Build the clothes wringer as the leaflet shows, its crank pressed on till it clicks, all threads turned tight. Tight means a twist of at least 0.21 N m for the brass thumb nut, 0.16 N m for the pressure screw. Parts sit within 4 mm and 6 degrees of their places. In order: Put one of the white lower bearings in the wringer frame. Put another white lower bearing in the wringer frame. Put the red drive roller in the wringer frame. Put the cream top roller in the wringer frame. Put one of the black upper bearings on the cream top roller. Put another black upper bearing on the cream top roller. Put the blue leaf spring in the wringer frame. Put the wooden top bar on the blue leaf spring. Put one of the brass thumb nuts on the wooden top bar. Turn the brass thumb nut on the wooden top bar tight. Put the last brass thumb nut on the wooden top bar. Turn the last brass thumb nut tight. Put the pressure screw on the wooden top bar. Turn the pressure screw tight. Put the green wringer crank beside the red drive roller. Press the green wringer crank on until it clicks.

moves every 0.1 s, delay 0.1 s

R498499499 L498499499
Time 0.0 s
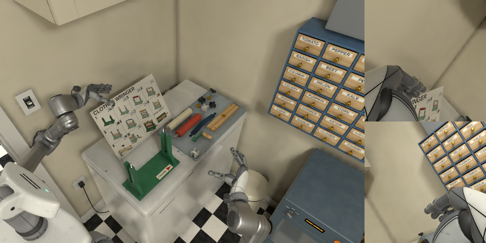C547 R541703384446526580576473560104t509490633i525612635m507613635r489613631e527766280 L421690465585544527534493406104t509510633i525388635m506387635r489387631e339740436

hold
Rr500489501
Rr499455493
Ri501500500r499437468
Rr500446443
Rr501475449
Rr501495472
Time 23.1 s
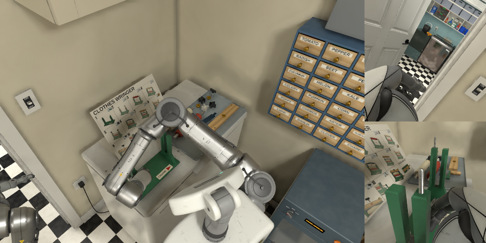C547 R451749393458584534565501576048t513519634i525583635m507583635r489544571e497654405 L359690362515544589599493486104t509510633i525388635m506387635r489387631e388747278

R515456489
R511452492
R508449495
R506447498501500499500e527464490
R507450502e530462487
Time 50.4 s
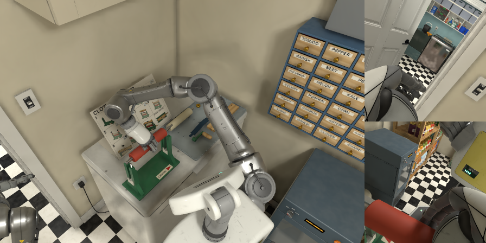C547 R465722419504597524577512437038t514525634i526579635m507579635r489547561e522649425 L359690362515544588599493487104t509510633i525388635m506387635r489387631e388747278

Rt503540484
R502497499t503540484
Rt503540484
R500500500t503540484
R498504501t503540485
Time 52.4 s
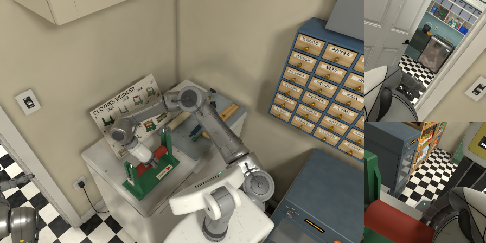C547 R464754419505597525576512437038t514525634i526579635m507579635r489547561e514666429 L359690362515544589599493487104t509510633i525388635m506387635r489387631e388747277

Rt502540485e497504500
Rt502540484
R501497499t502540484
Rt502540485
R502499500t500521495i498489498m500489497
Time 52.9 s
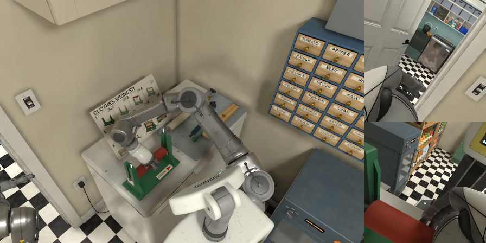C547 R464755419505597524576512437038t514525634i526579635m507579635r489547561e514667429 L359690362515544589599493487104t509510633i525388635m506387635r489387631e388747277

Rt500499500i500499500m500499500
Ri500501500m500501500
hold
Rt500501500i500501500m500501500
Rt500500499i500501500
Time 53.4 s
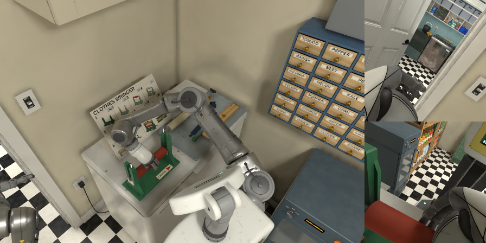C547 R464755419505597525576512437043t514522634i526581636m507581636r489547561e514667429 L359690362515544589599493487104t509510633i525388635m506387635r489387631e388747277

Rt499496500i500505500m500505500
Rt499493499i500506499m500507499r500498505
Rt499495500i500504500m500505500r500499506
Rt500498500i499500500m500501500r500499506
Rt500501500i500498500m500498500r500499506
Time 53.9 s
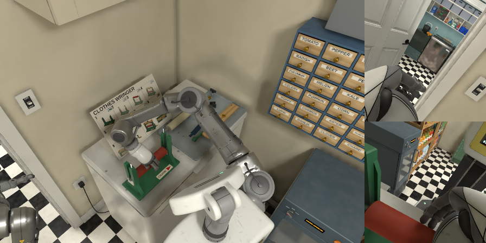C547 R464755419505597525576512437054t513516634i526586636m507587635r489545566e514667429 L359690362515544589599493487104t509510633i525388635m506387635r489387631e388747277

Ri500497500m500497500
Rt500501500r500499503
hold
hold
R503490498t500498500i500503500m500503500r500500501
R505480496
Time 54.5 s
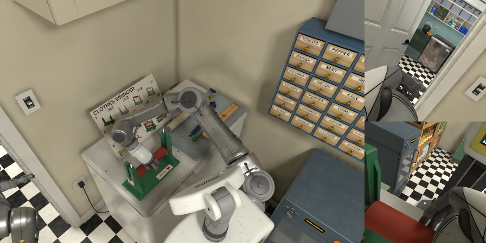C547 R464755419505597525576512437050t513517634i526584636m507584635r489544571e515666429 L359690362515544589599493487104t509510633i525388635m506387635r489387631e388747277

R506473495
R506469496
R504462498e506480494
R502456499e506478492
R502453499e506479492
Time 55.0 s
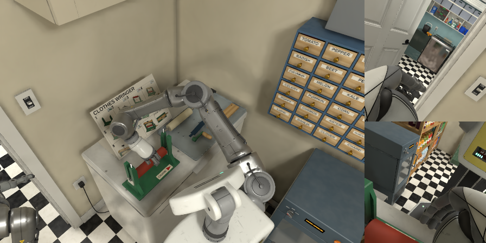C547 R466737417504597525576513437055t513516634i526586635m507587635r489544571e520655427 L359690362515544589599493486104t509510633i525388635m506387635r489387631e388747277

R502453500e506481492
R502456500e504483491
R502461500e503486491
R501470500e500491493
R501480500e499495496
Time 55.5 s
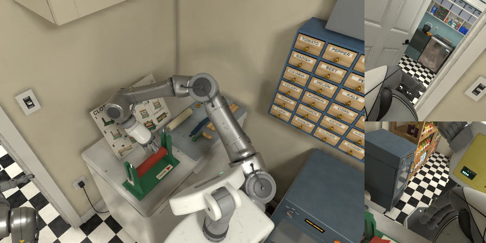C547 R466714417504597524576513437055t513516634i526586635m507587635r489544571e524645423 L359690362515544589599493487104t509510633i525388635m506387635r489387631e388747278

R502491500e498498498
hold
hold
R501499500
hold
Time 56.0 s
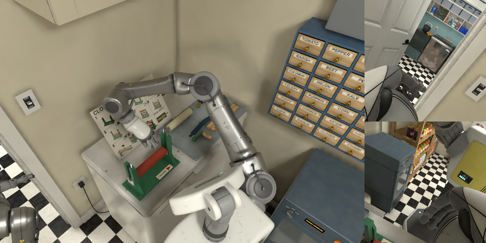C547 R466711417505597524576512437055t513516634i526586635m507587635r489544571e524644422 L359690362515544589599493487104t509510633i525388635m506387635r489387631e388747277

B500499501
B503491510
B507476525
B511463539
B513458545
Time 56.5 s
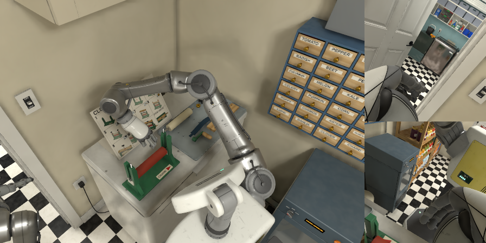C547 R463710420503597525581512442055t513516634i526586635m507587635r489544571e522644429 L360690357509544589600493493104t509510633i525388635m506387635r489387631e396747275

B513461542
B509471531
R498499495500500500500 B504487514
hold
hold
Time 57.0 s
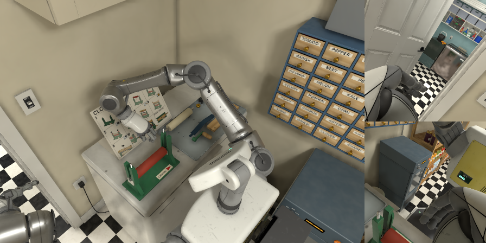C547 R461711424500597524585512450055t513516634i526586635m507587635r489544571e517644438 L364690353501544590600493503104t509510633i525388635m506387635r489387631e406747273

hold
hold
hold
hold
hold
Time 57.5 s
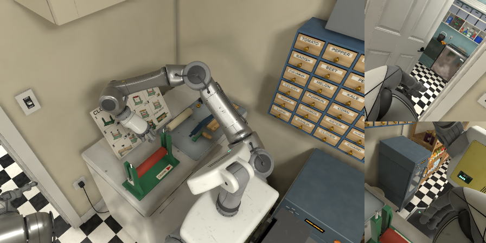C547 R461711424500597524585512449055t513516634i526586635m507587635r489544571e517644438 L364690353501544590600493502104t509510633i525388635m506387635r489387631e406747273

hold
R506500508500493499500t500502500i500499500m500499500
R512501518500486498500t500507500i500497500m500497500r500500499
R517501526500480496500t500501500i500498500m500499500r500499500
R520501532500474495500m500499500e510490500
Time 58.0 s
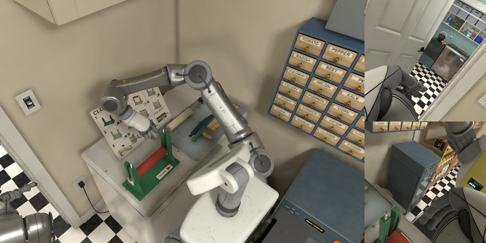C547 R464711431499597524594510467049t513520634i526584636m507585635r489544571e520644440 L364690352501544590600493502104t509510633i525388635m506387635r489387631e406747273

R521501535500471495500e513487499
R521500535500470495500e516486499
R522501535500471495500r500501500e518486499
R522500536501471495500e521489504
R522500537502470495500e524493509
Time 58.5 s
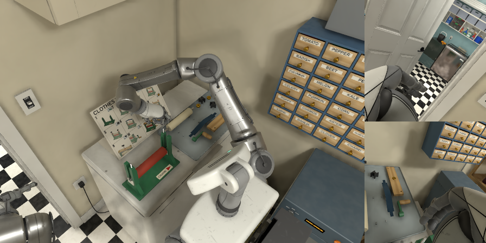C547 R475712450495597522598500521052t513517634i526584636m507585635r489544571e531636441 L364690352501544590600493502104t509510633i525388635m506387635r489387631e406747273

R522501536502470495500e527495510
R522502535502471495500e530496510
R521503534503471495500
R520508532504470496500e535504516
R519515530505470497500
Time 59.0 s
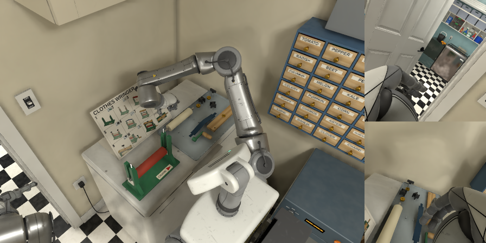C547 R485715469491597522571491570052t513517634i526584636m507585635r489544571e549635448 L364690352501544590600493502104t509510633i525388635m506387635r489387631e406747273

R518522528505471498500
R517526526505471498500
R517528525505470499500
R517528525505470500500
R517529525505471501500
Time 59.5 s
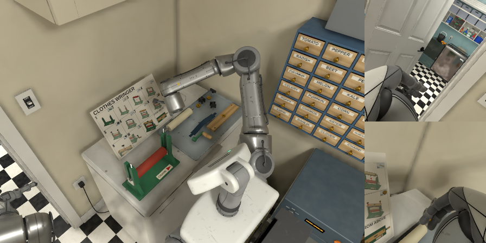C547 R493729484482596523522481596052t513517634i526584636m507585635r489544571e570642457 L364690352501544590600493502104t509510633i525388635m506387635r489387631e406747273

R517529525505471501500e550530515
R517529525505470502500e554535512
R517529525505470503500e554535507
R517529525505470503500e552538504
R517528525505471503500e545536501
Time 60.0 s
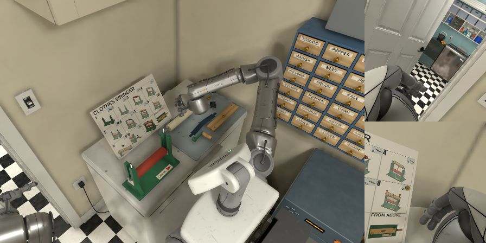C547 R500745498469594517468473591052t513517634i526584636m507585635r489544571e598659462 L364690352501544590600493502104t509510633i525388635m506387635r489387631e406747273

R517527524505472503500e535530499
R515524522505474503500e523525500
R512518517504480502500e512518501
R509512511502486502500e504511502
R505505505501493502500
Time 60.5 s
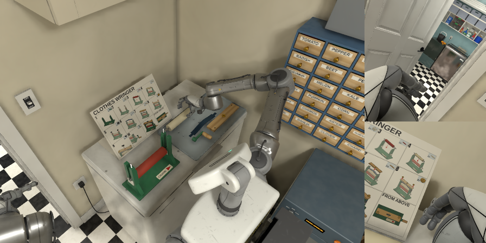C547 R506757508461592509435466568052t513517634i526584636m507585635r489544571e609670462 L364690352501544590600493502104t509510633i525388635m506387635r489387631e406747273

hold
hold
L501499499
hold
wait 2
R500499499
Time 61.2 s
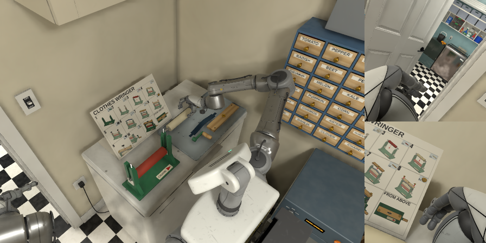C547 R506757508460591509435465567052t513517634i526584636m507585635r489544571e610671462 L364690352501544590600493502104t509510633i525388635m506387635r489387631e406747273

hold
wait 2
R495507501
R490516502e490518510
R487521503e491524511
R488521503501500500500e489525511
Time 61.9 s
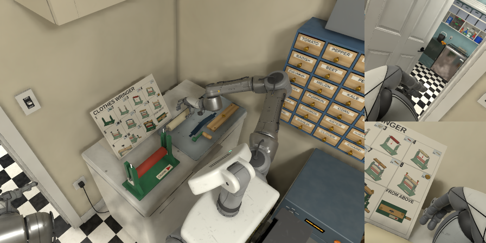C547 R502764509460591508434465567052t513517634i526584636m507585635r489544571e606677465 L364690352501544590600493502104t509510633i525388635m506387635r489387631e406747273

R492518502e493522508
R496514500e498520505
R499512500e498517504
R500512499e499515503
R499512499500500500500e499517503
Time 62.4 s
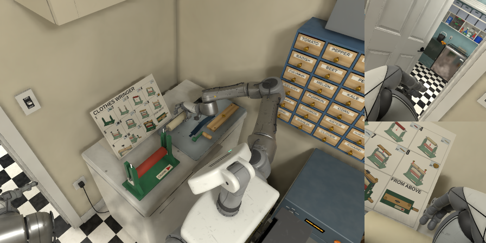C547 R500772510460591509434465567052t513517634i526584636m507585635r489544571e605687468 L364689352501544590600493502104t509510633i525388635m506387635r489387631e406747273

R500510500
R501506499
hold
hold
hold
Rt500501501i500498500m500498500
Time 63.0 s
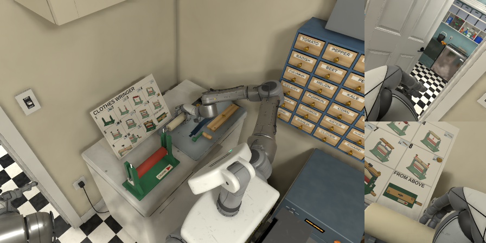C547 R500775510461592509434465567051t513518634i526584636m507585635r489544571e605690468 L364690352501544590600493502104t509510633i525388635m506387635r489387631e406747273

Rt501504501i500495500m500495500
Ri500495500m500495500
Rt501505500i500495500m500495500
Rt500501500i500495500m500495500
Ri500498500m500499500
Rt501516497i499493499m500493498r500500498
Rt503532490i498486496m500486495r500500497
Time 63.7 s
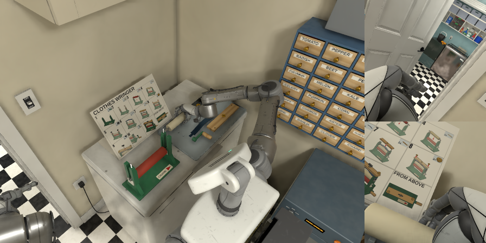C547 R499776510461591509434465567041t514522634i526578636m507579636r489544571e605690468 L364690352501544590600493502104t509510633i525388635m506387635r489387631e406747273

Rt505543484i497479494m499480492r500500497
Rt504541484r500500497
Rt505542484i498478494m499479492r500500497
Rt504541484r500500497
Rt504541484r500500497
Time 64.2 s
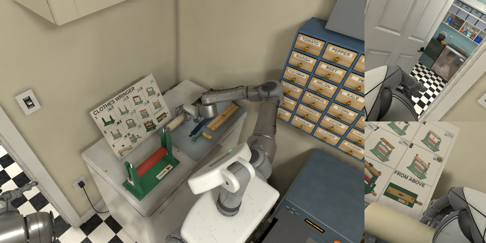C547 R500776510461591509434465567038t514524634i526577635m507578635r489544566e606690468 L364689352501544590600493502104t509510633i525388635m506387635r489387631e406747273

Rt504541484r500501497
Rt504541484r500501497
R500498499t504542484r500501497
Rt504542484
Rt504542484r500501498
Rt504542484
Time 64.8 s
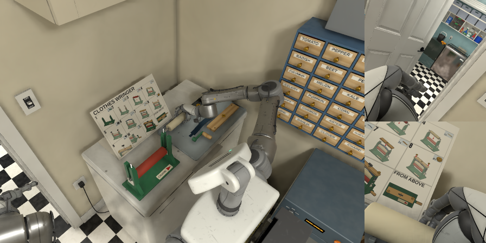C547 R500776510461591509434465567038t514524634i526577635m507578635r489546560e605690468 L364689353501544590600493502104t509510633i525388635m506387635r489387631e406747273

Rt504542484r500501499
Rt504542484
R500491499t504542484
R500481499t504542484e502491498
R499467496t504542484
R499455492t504542484
R497448487t505542484
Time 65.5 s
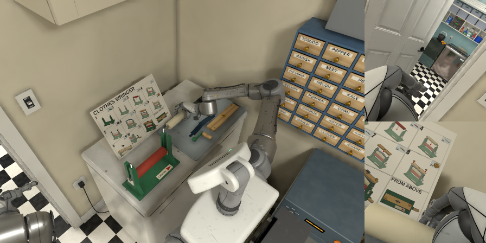C547 R499767510461591509434465567038t514524634i526577635m507578635r489546560e607683466 L364690353501544590600493502104t509510633i525388635m506387635r489387631e406747273

R496448484t505542484
R495448483t505542484
R494448484t505542484m499480493
R494448483t505542484
R494447483t505542484
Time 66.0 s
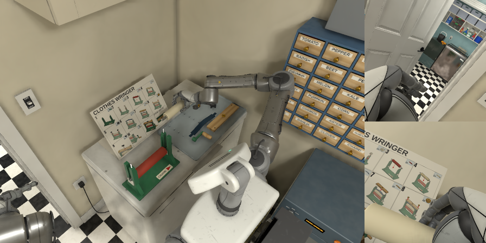C547 R496739502461591510435465567038t514524634i526577635m507578635r489546560e613671460 L364690353501544590600493502104t509510633i525388635m506387635r489387631e406747273

R494449481t505542484
R492450478t505542484
R490457471t505542484
R486465463t505542484e492487499
R484476456t505542484e486486501
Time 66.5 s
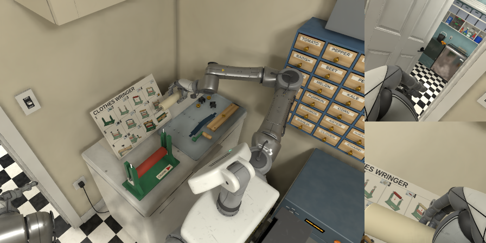C547 R492715490460591509435465567038t514524634i526577635m508578635r489546560e614665457 L364689353501544590600493502104t509510633i525388635m506387635r489387631e406747273

R482485452t505542484
R482493451t505542484
R482497451t505542484
R482498451t505542484
R482498450t505542484
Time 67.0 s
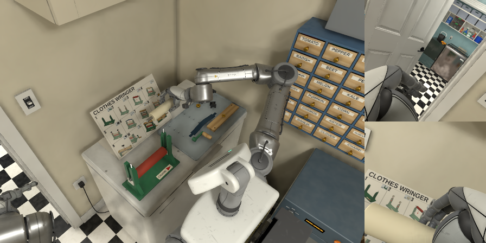C547 R482710464460591509435465567038t514524634i526577635m508578635r489546560e602659460 L364690353501544590600493503104t509510633i525388635m506387635r489387631e406747273

R482498450t505542484e457483505
R482498451t505542484e452481502
R483498450t505542484e449482500
R483498451t505542484e446483497
R484501453t505542484
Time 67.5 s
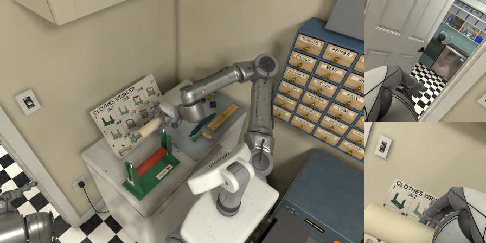C547 R471711437460591509435465567038t514524634i526577635m508578635r489546560e576649461 L364690352501544590600493503104t509510633i525388635m506387635r489387631e406747273

R485507457t505542484
R489514467t505542484
R494521478t505542484
R498523489t505542484
R501520496t505542484
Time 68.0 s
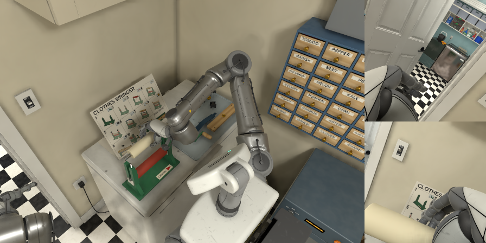C547 R464719419461591509434465567038t514524634i526577635m508578635r489546560e552649459 L364690352501544590600493503104t509510633i525388635m506387635r489387631e406747273

R502512499t505542484
R503504499t505542484
Rt505542484
Rt505542484
Rt505542484
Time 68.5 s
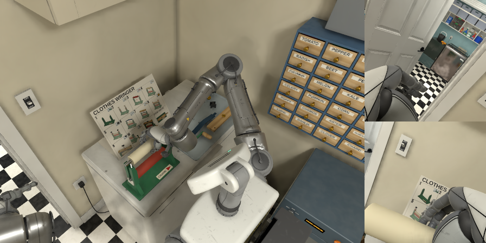C547 R464724419461591509434465567038t514524634i526577635m508578635r489546560e549651460 L364690352501544590600493502104t509510633i525388635m506387635r489387631e406747273

Rt505542484
Rt505542484
R503498501t505542484
Rt505542484
Rt505542484
Rt505542484
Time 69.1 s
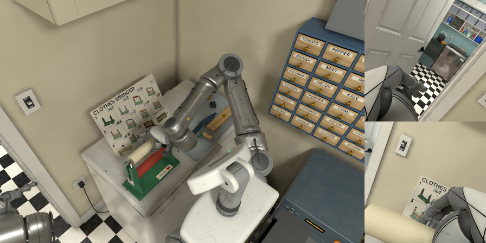C547 R465724419461591509434465567038t514524634i526577635m508578635r489546560e550652460 L364690352501544590600493502104t509510633i525388635m506387635r489387631e406747273

Rt505542484
R502498500t505542484
R503502501t505542484e501501501
R504506501499500501500t505542484e500505502
R504508500t505542484e498507503
R503508500499500501500t505542484e497508503
R502508500t505542484e496508502
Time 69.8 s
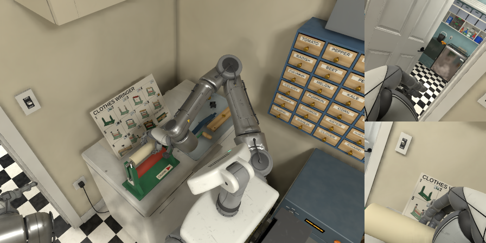C547 R465729419460591508435465567038t514524634i526577635m508578635r489546560e549654461 L364690352501544590600493502104t509510633i525388635m506387635r489387631e406747273

R502509500t505542484e495508502
R502515499t505542483e490512503
R502521499t505542484e487517504
R502522500t506542484e488519504
R502519500t506542483e490516503
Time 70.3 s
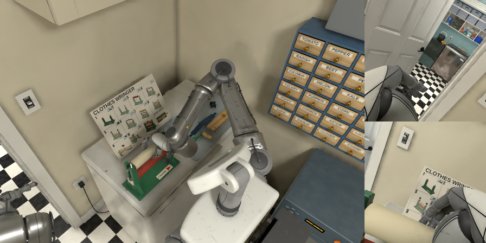C547 R465739419459591508435465567038t514524634i526577635m508578635r489546560e543661463 L364690352501544590600493502104t509510633i525388635m506387635r489387631e406747273

R503514500t506542483e493512502
R503508500t506542483e496508501
R503503499t506542483e498505500
Rt506542484e500502500
Rt506542484
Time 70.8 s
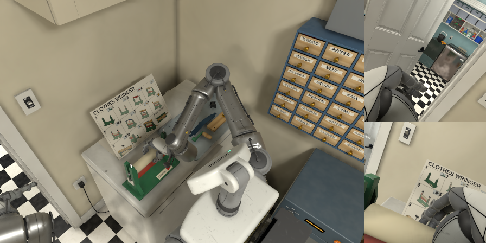C547 R465744419459591508435465567038t514524634i526577635m508578635r489546560e540665464 L364690352501544590600493502104t509510633i525388635m506387635r489387631e406747273

Rt506542483
R501499500t504535488i497483495m498483494
Rt501514497i499493498m499493498
Rt500499500i501500500m501500500
Ri501501500m501501500
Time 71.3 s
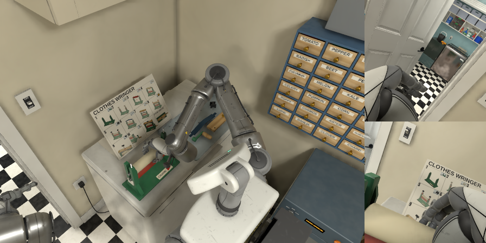C547 R465745420460591508435465567040t514521634i526577635m507578635r489546560e540666464 L364690352501544590600493502104t509510633i525388635m506387635r489387631e406747273

hold
Rt500501500i500502500m500501500
Rt500499500i500503500m500503500
Rt499495499i499506500m500507500r500499503
Rm499507500r500499506
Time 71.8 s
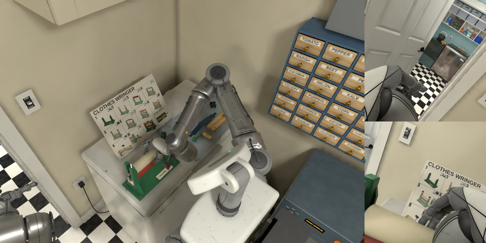C547 R465744420459591508435465567047t513519634i527582635m508583636r489546561e540665464 L364690352501544590600493502104t509510633i525388635m506387635r489387631e406747273

Rt500497500i499503500m499503500r500499506
Rt500501500i499500500m499499500r500499506
Ri500499500m500497500r500499505
Rr500499504
hold
